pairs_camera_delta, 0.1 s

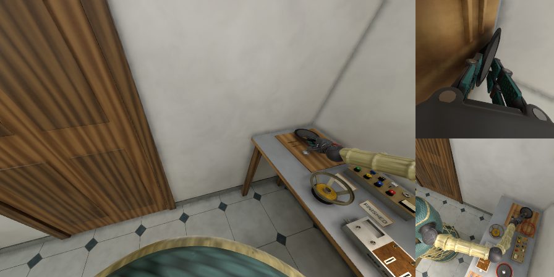R 701 8 934, 15 -31 94, 6 -95 -32, 22. Base. Camera 666, 0 -76 -65

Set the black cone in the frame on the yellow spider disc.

position x=+0 y=-1 z=+0 grip=-22 | base forward=+0 left=+0 turn_left=+0.0
